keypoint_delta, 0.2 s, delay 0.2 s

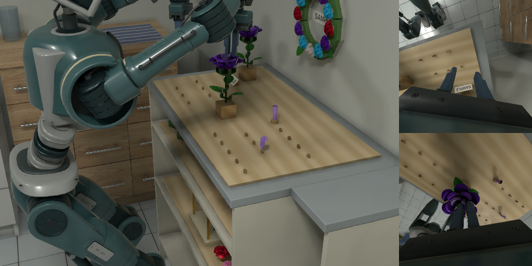R 84 493 1507, -2 100 1, 93 3 -36, 9. L -76 534 1815, 1 100 0, 19 0 98, 41. Base. Camera 713, -1 45 89, 100 2 0

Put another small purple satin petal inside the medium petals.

R500503500504500499496500502 L500500500
